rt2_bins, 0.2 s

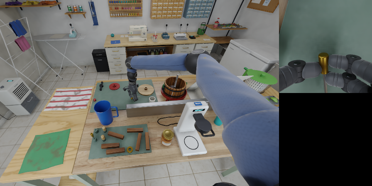R 888 -74 37, 1 -1 -100, 96 27 1, 7, tips 0 -18 159, 15 13 160, -15 11 160. Base. Head -9 43. Camera 142 -17 809, 72 -11 -69, -15 -99 0

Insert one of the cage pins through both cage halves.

0 128 128 130 128 128 128 255 128 128 128 128 128 128 128 128 128 128 128 128 128 128
